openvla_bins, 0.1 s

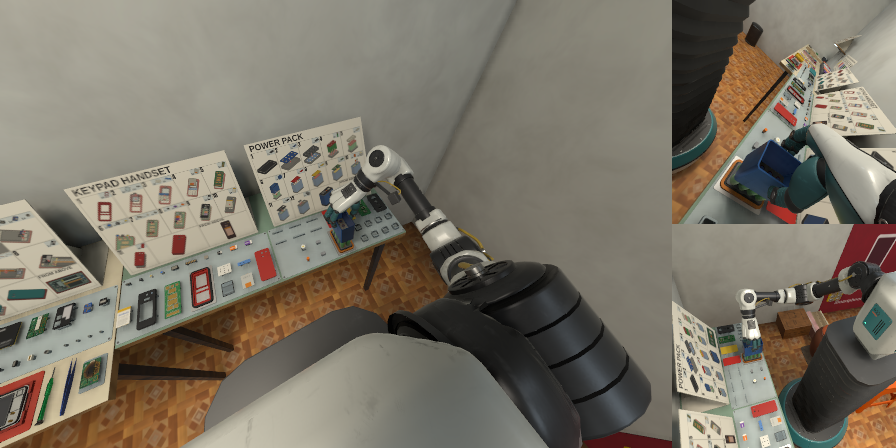R 19 -13 713, -8 54 84, -91 31 -29, 43, tips 15 16 125, 24 74 125, 6 75 126, -10 43 56, -22 41 51. Base. Head -29 54. Camera 1506, 0 -57 -82

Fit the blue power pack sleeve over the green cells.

127 128 128 128 128 128 75 128 128 128 128 128 128 128 128 128 128 128 128 128 128 128 128 128 128 128 128
